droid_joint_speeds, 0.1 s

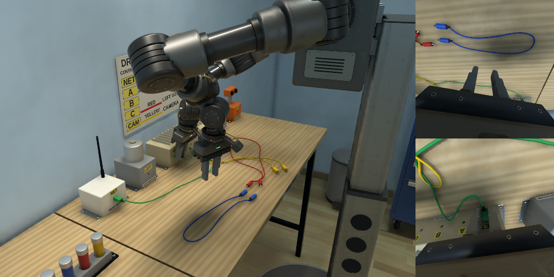R joints 57 -7 -88 49 -61 -42 144, 549 20 51, 28 -5 -96, 15 99 0, 16. L joints 78 37 -123 128 -58 -36 145, 340 239 133, 9 -5 -99, 48 88 0, 30. Torso joints 933. Base. Camera 12 1101 681, 33 -84 -42, -93 -36 0

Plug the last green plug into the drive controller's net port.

[-0.12, 0.12, 0.04, 0.47, -0.18, -0.28, 0.33, 1.00, 0.00, -0.01, 0.00, 0.00, -0.01, 0.00, 0.02, 0.73, 0.000, 0.000, 0.000, 0.00]
